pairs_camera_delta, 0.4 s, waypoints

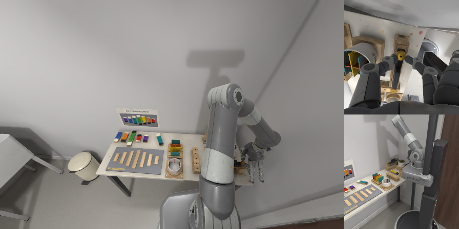R 502 323 791, 0 74 67, 7 67 -74, 16, tips 0 -21 176, 30 125 157, 0 18 178, -30 125 157. Base. Camera 923, 0 -74 -67

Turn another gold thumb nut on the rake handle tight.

position x=+0 y=+8 z=+7 rotation rx=+0.0 ry=-3.3 rz=-3.0 grip=+1 thumb thumb_x=+0 thumb_y=+0 thumb_z=+0 index index_x=+0 index_y=+1 index_z=-1 middle middle_x=+0 middle_y=+1 middle_z=+0 ring ring_x=+0 ring_y=+0 ring_z=+0 | base forward=+0 left=+0 turn_left=+0.0
